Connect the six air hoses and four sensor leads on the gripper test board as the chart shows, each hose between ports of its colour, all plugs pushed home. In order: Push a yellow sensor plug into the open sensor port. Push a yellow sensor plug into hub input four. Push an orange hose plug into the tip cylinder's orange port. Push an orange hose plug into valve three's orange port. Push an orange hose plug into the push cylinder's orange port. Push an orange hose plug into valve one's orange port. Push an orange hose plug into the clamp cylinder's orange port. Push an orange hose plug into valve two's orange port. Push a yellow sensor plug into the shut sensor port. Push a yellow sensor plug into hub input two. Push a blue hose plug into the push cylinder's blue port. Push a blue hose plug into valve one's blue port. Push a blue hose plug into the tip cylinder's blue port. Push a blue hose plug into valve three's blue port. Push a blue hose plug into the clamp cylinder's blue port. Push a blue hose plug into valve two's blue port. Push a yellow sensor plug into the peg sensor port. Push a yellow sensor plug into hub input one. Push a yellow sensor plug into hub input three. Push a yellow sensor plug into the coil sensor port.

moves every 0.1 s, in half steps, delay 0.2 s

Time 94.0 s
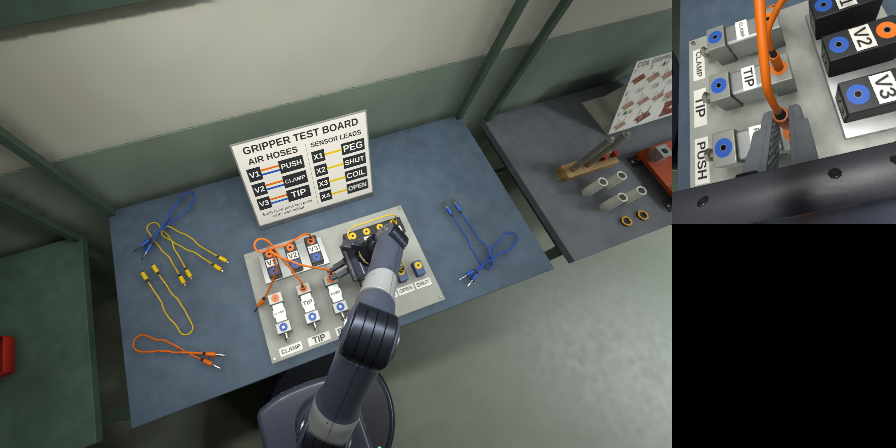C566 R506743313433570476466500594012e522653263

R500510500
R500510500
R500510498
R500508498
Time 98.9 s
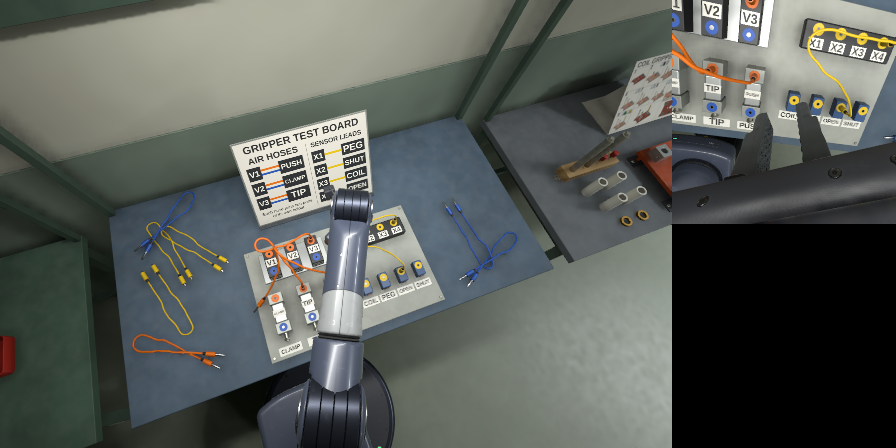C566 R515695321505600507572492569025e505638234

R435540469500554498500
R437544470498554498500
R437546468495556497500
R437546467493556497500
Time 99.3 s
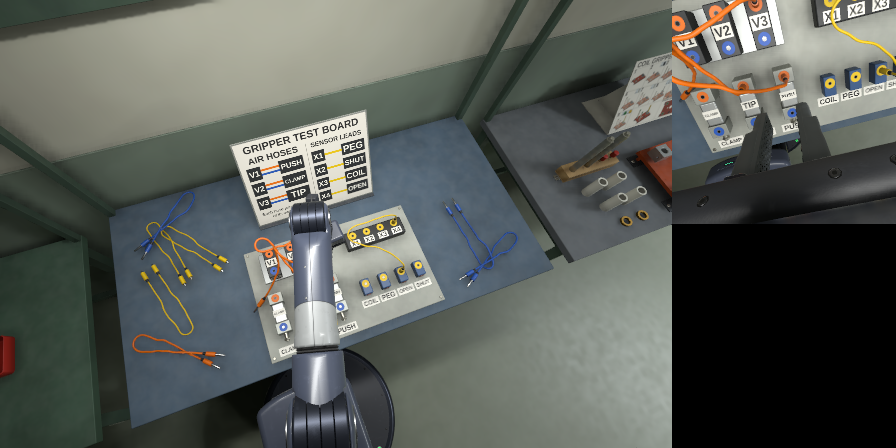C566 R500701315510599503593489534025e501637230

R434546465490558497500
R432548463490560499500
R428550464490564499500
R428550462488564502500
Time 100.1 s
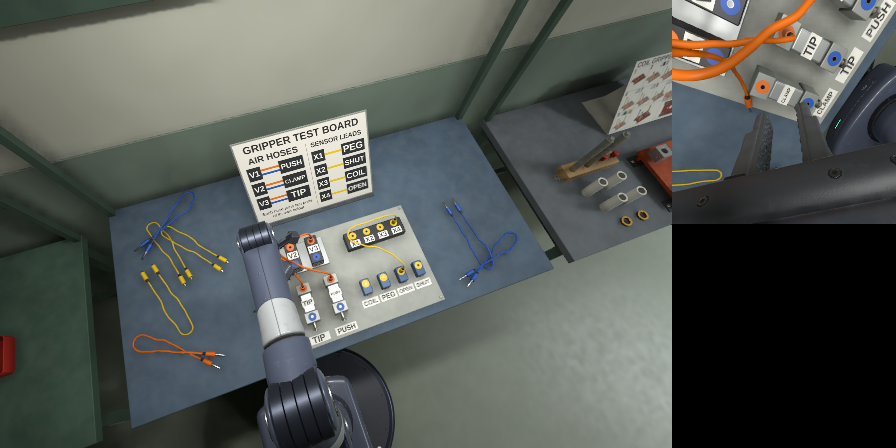C566 R469723300507598481585484449025e494639237

R449590497497526505500
R464574501
R476552501500502502500
R486534500
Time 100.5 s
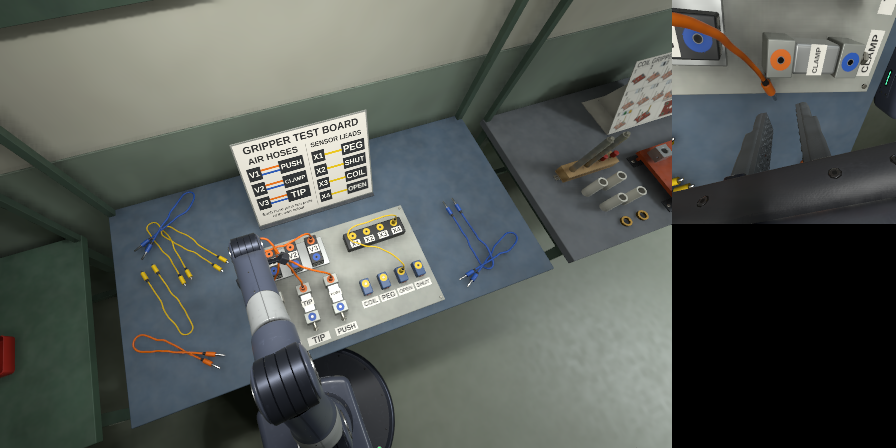C566 R455741297498597474565482426025e487643246

R494516499
R500504500
hold
hold
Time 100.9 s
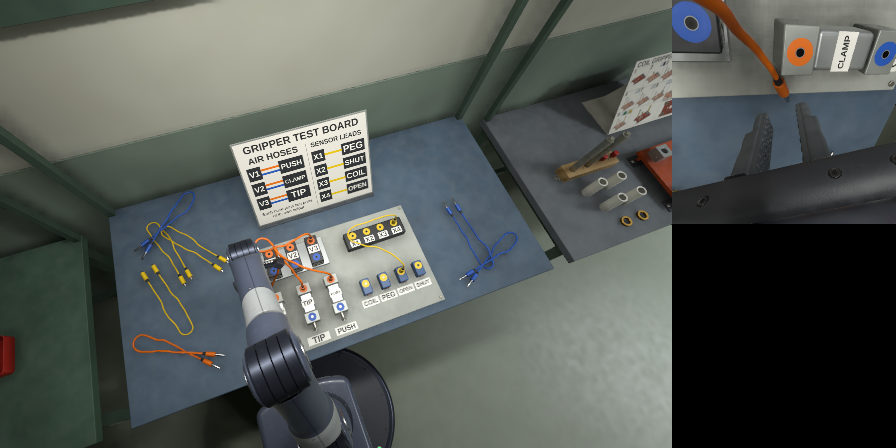C566 R451750298497597474564482425025e484646251

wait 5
R503510495
R503524493
R503534492
R505540491
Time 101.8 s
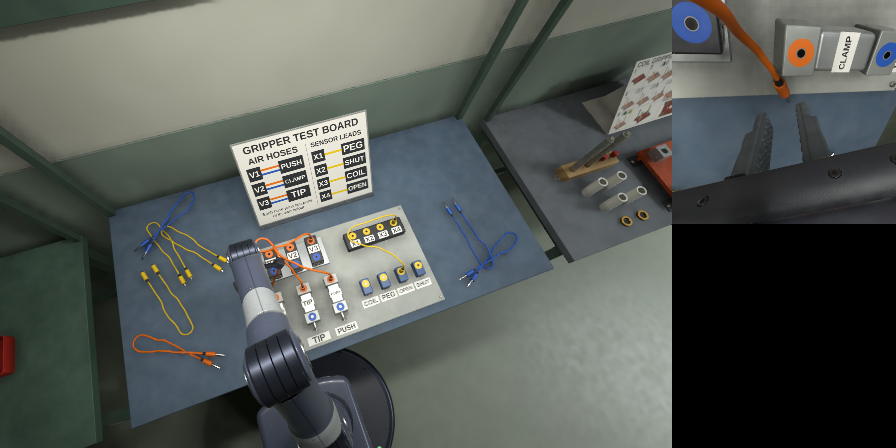C566 R451751297497597474564482425025e484646251

R507536493
R507530495
R508522497
R506514499
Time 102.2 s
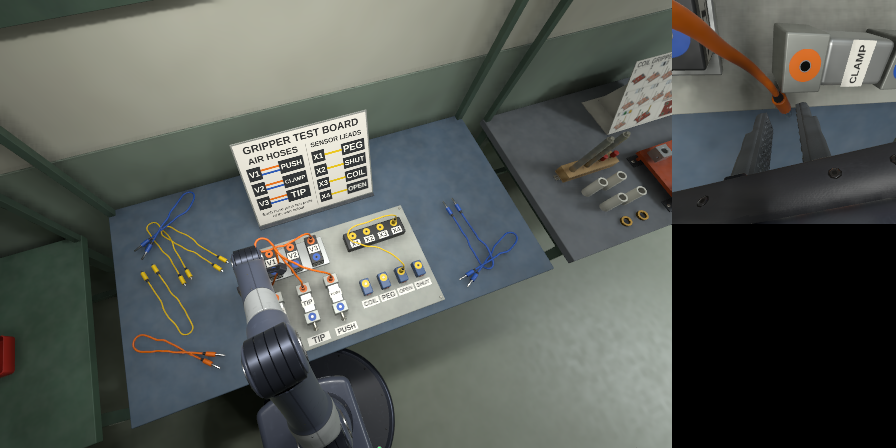C566 R452759296497597474564482425025e482648254

R504506501
hold
hold
R502498498500502500475
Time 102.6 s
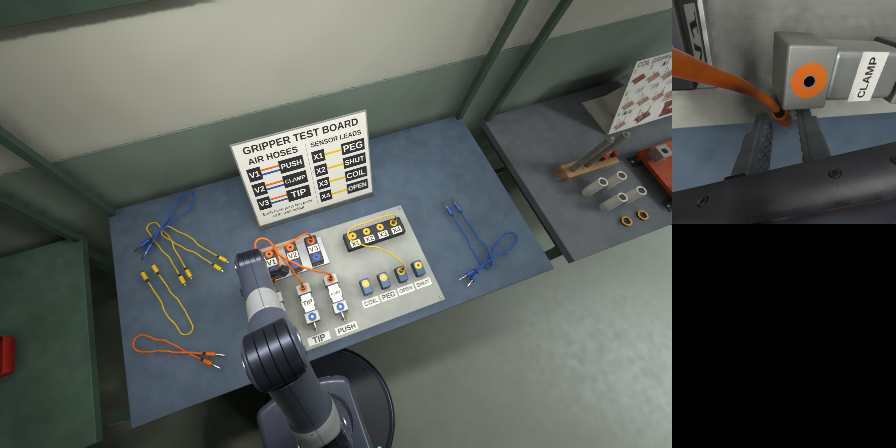C566 R453763296497597474564482425025e482649256

hold
hold
hold
hold
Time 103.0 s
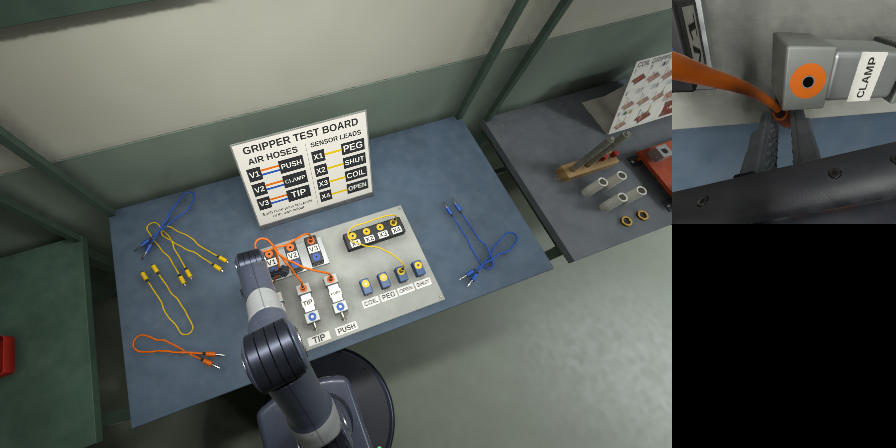C566 R453763296497597474564482425013e482649256

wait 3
R502478502
R503454504
R499430510502500500500
R497412519506498497500
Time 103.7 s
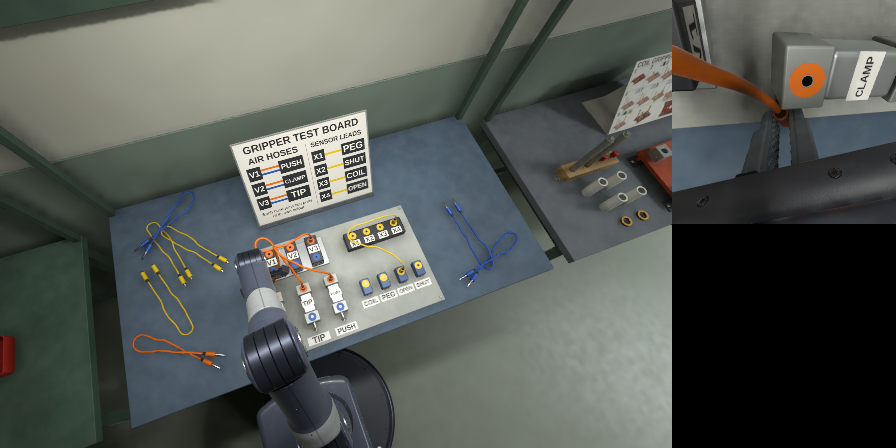C566 R453761296497597474564482425012e483648255

R500400526518494485500
R504392532530492471500
R514394528539492462500
R524400529543494460500
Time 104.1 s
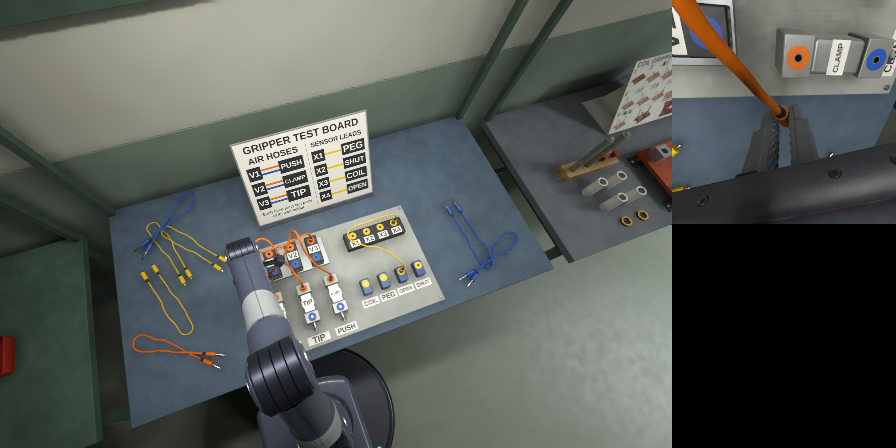C566 R453743300502598481564485425012e486644246

R529414546544496457500
R528436569544498457500
R515468591544500455500
R496496602542502458500
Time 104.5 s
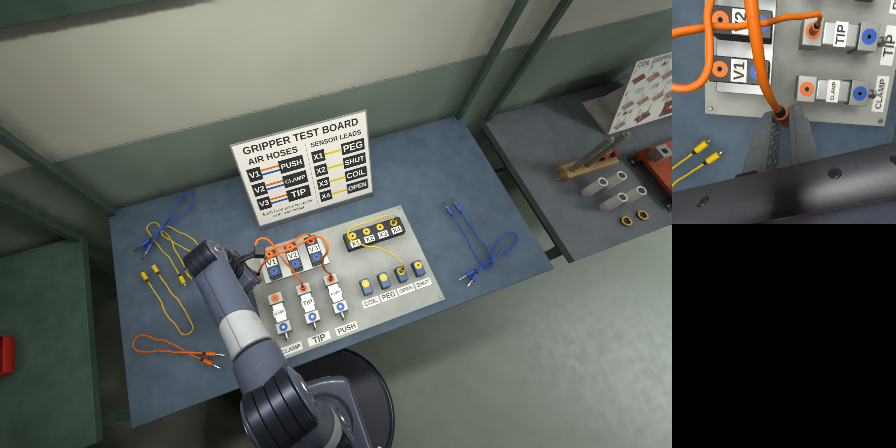C566 R457721308530594512564489424012e486640236

R473512609534502471500
R462520604524504484500
R477552568513506494500
R499584524508504501500
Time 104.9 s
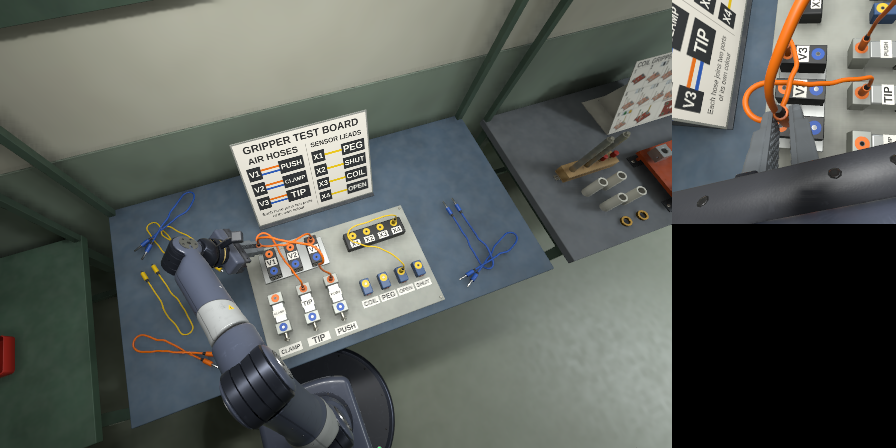C566 R456717329555575537560496420012e475646246

R517586492
R526566470500500502500
R524544470
R515530480
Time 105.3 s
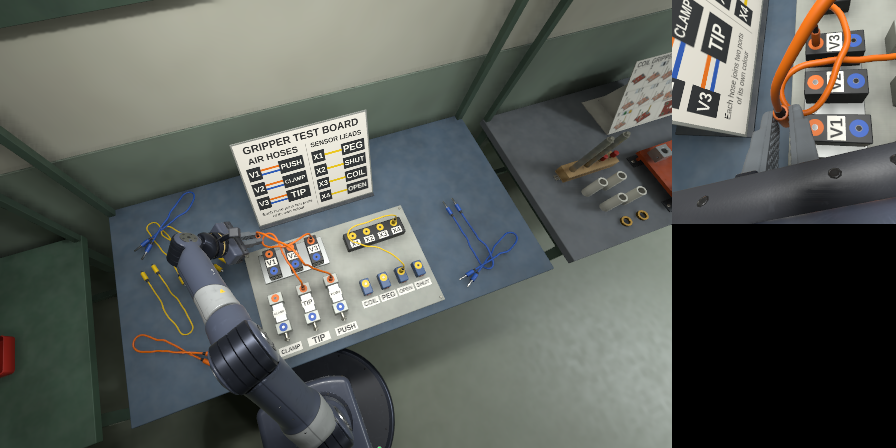C566 R454732337558571541557500418012e468653255

R509516489
R503504495
hold
hold
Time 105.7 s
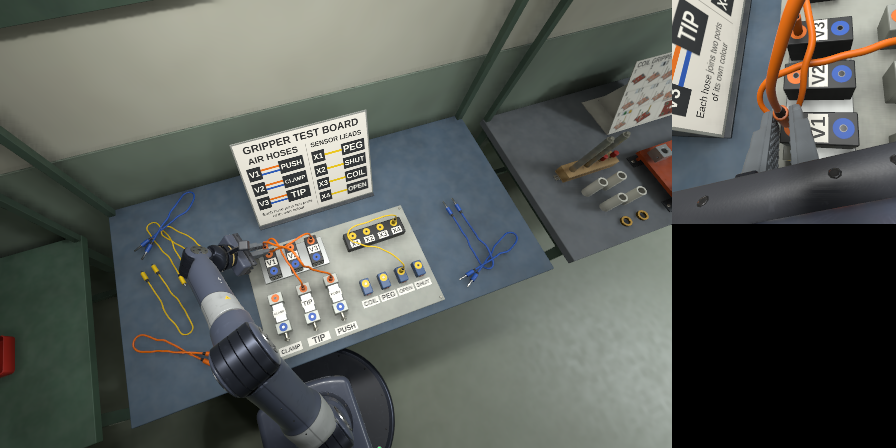C566 R458739333558571541557500418012e469653254

R504500499
R506504501
R506508501500500498500
R504510501
R502510500
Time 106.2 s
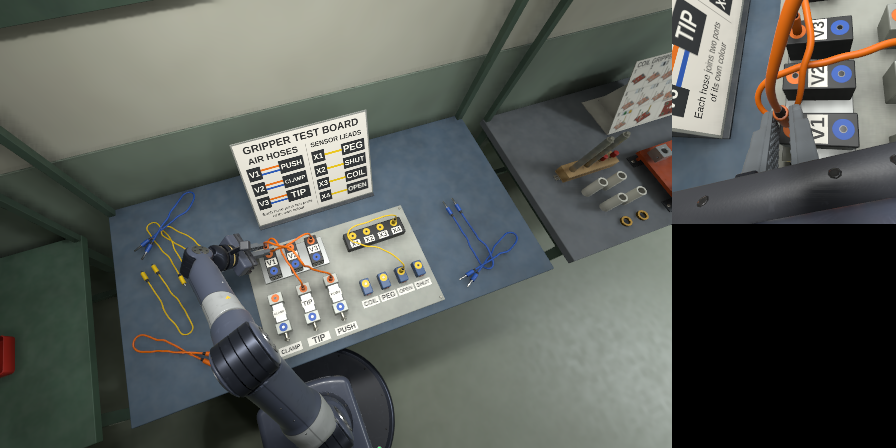C566 R458740333558571540557500418012e469653254

R504510499
R502510498
R502510498
R502510500
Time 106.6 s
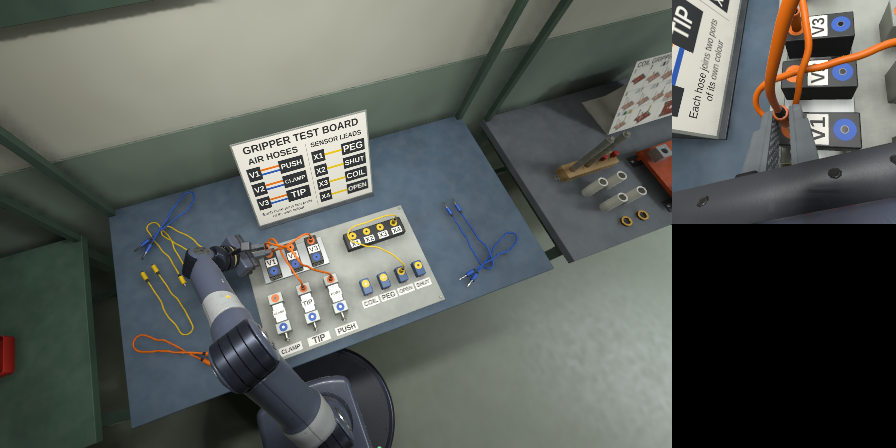C566 R459742333558571540557500418012e468654255

R504508499
hold
hold
hold
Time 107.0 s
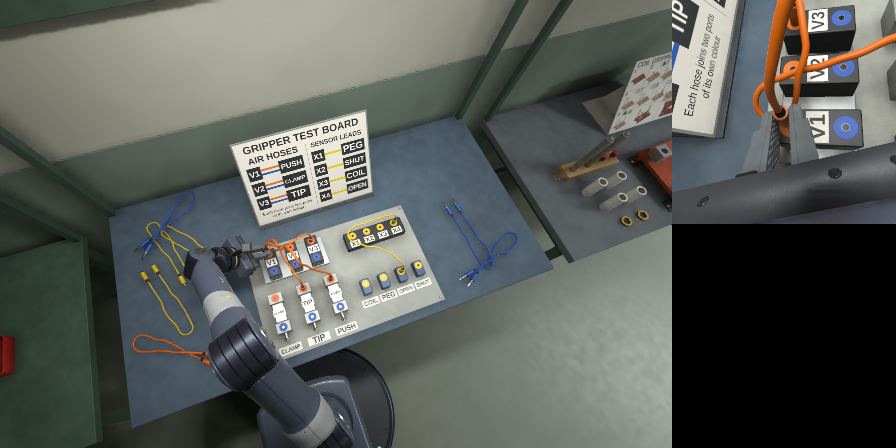C566 R458744333558571540557500418012e468655256

R502506500
R502512500
R504516499
R504520499
R504520499
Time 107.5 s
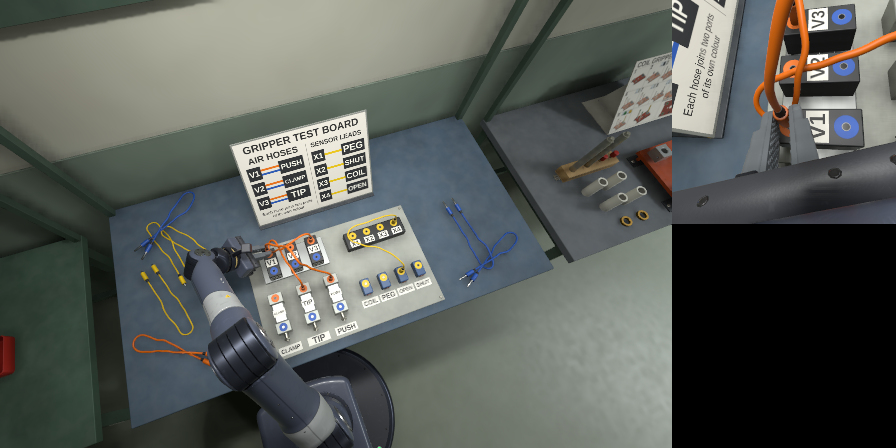C566 R458745333558570540557500418012e467655257

R502524500
R504528499
R504532499
R504524499
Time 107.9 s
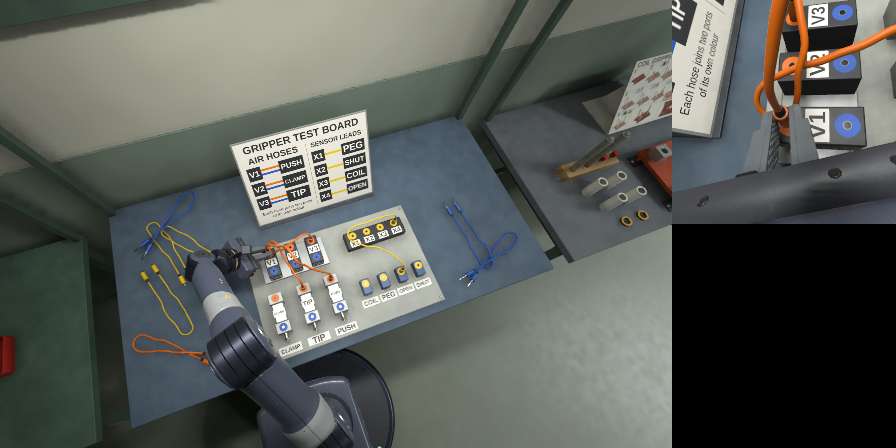C566 R458747333559569541557500418012e466656257

hold
hold
R504506499
R504502499496500503512
R504500499
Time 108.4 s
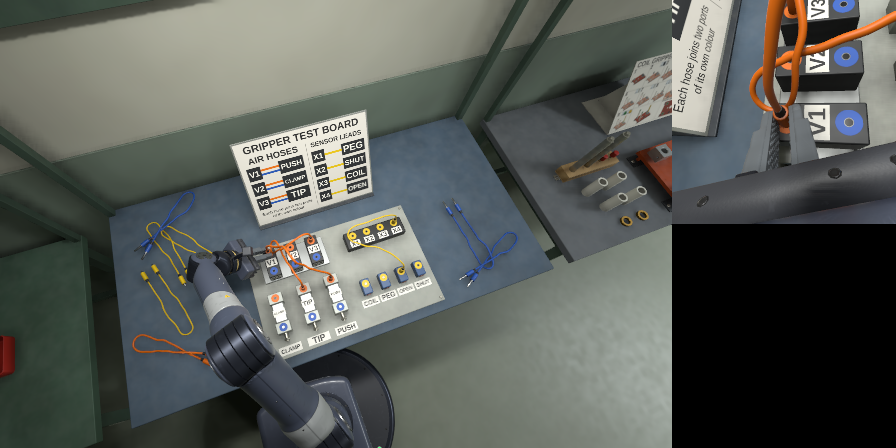C566 R458749333559570541557500418012e466657258

hold
R502498500
R500496498
R491486493
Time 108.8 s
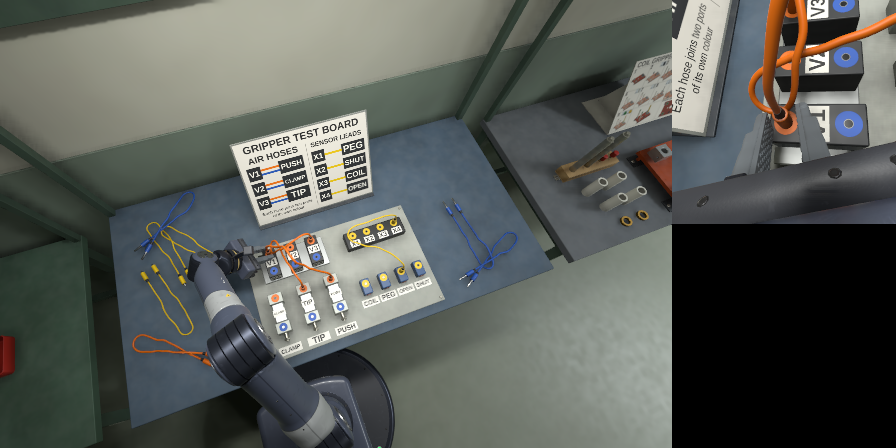C566 R459750333558571540557499418024e466657258

R480474485
R471460478
R462450471
R453440466
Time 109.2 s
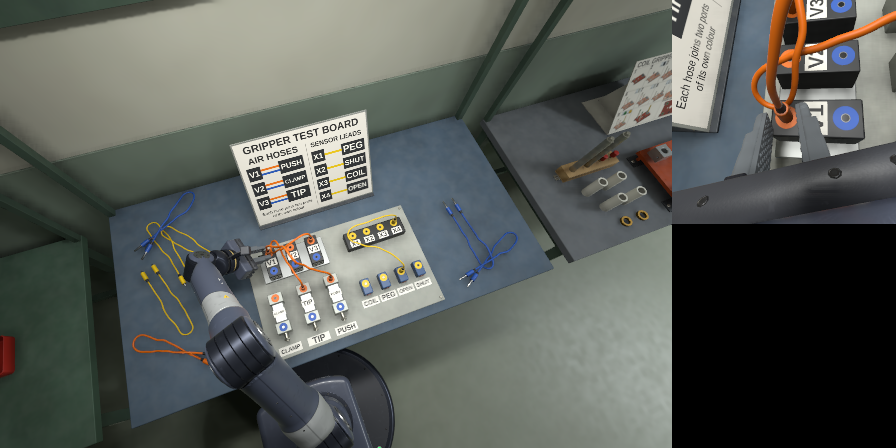C566 R456747331558571540557500418024e466656256

R449436465
R457442468
R464454473
R475468481
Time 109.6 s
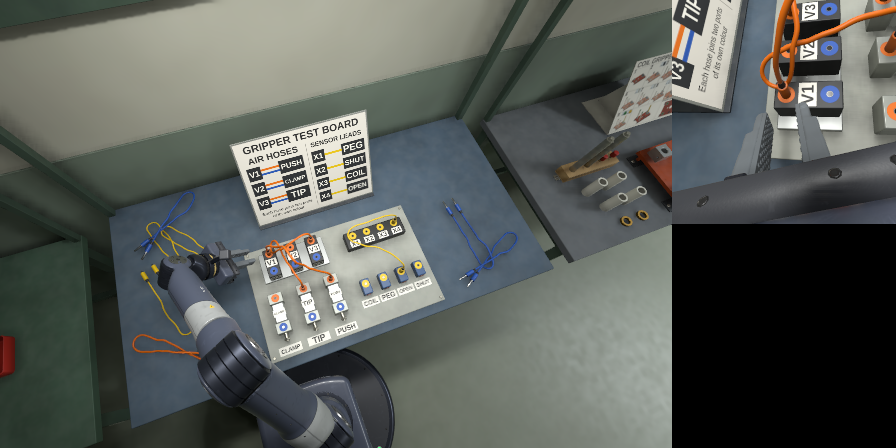C566 R446735325558571540557500418024e465653250

R486478488
R495488495
R500496498
hold
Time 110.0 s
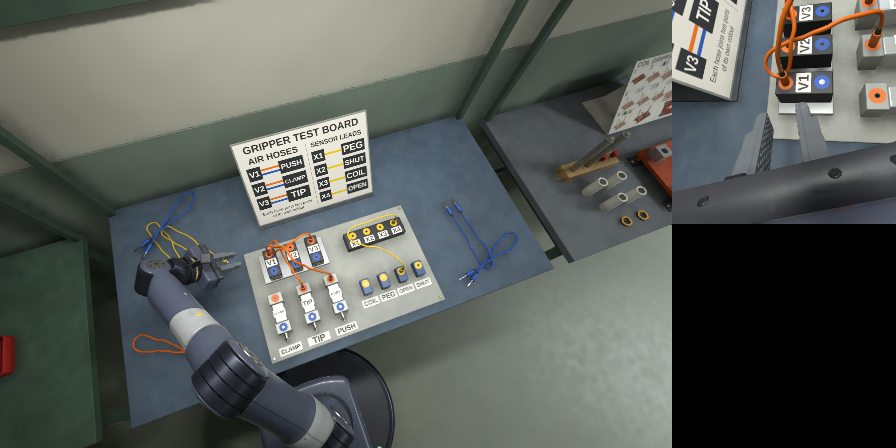C566 R440727320558571540557500418024e464651247

hold
R502502500497492505500
R500504502493484509500
R498506502490474514500
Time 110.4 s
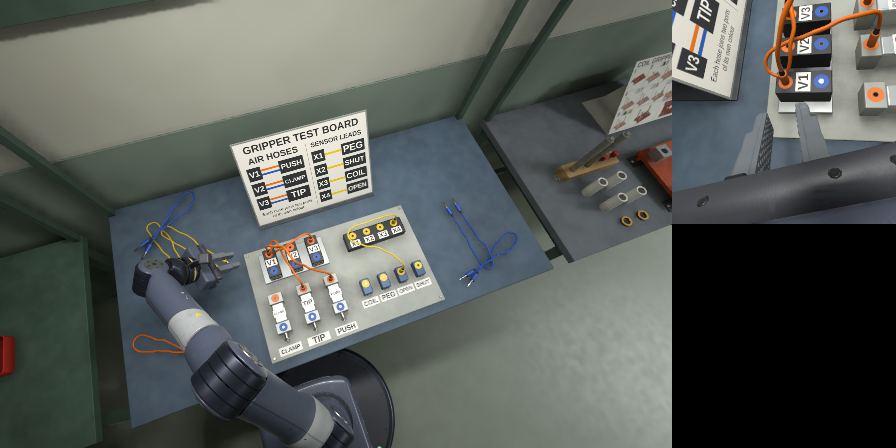C566 R439727320557571540558499418024e464651246

R494508501486466516500
R494506499480460519500
R493508497476454519500
R493506497476454517500
